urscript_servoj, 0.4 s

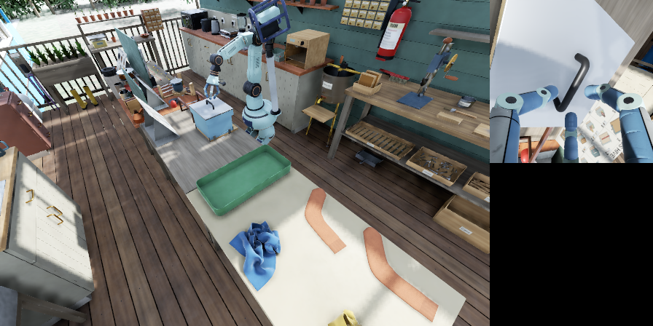R joints 2 -23 121 7 48 -2, 362 10 286, 40 7 -92, 92 -7 39, 41, tips 0 -28 146, 25 14 146, -25 14 146. Torso joints 172. Base. Camera 1001 1305 984, -41 -58 -70, -79 61 -5
servoj([0.0347, -0.3951, 2.1047, 0.1224, 0.8381, -0.0402])
rq_move(182)
set_thumb([0.000, -0.028, 0.146])
set_index([0.025, 0.014, 0.146])
set_middle([-0.025, 0.014, 0.146])
set_torso([0.172])
set_base([0.000, 0.000, 0.0000])

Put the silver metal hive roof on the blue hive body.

servoj([-0.0159, -0.5985, 2.1031, 0.0304, 1.0049, 0.0437])
set_base([0.000, 0.000, -0.0001])
